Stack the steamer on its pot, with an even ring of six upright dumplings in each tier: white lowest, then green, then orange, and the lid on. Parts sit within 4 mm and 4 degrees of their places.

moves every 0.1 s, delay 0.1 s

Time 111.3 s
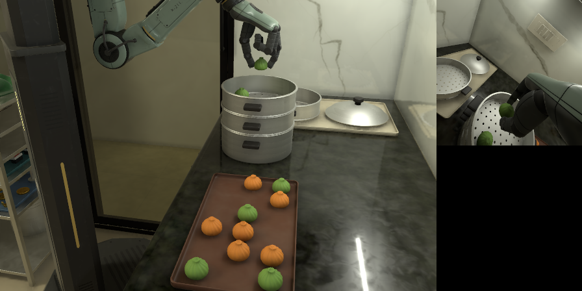C526 R529571527502600499598498480018t520531648i520582650m508553578r487551569e426562535

R502513504
hold
R500500500500500499500
hold
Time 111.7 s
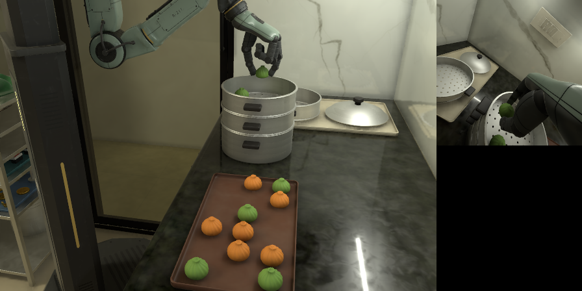C526 R530576529502600499597498477018t520531648i520582650m508553578r487551569e424562535

hold
R499510500
R499521499
R500526499
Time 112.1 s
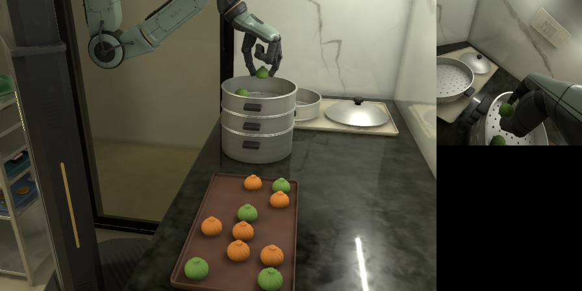C526 R530580529502600499597498478018t520531648i520582650m508553578r487551569e421562535

R500526500
R499521500
R500514500
R500507500
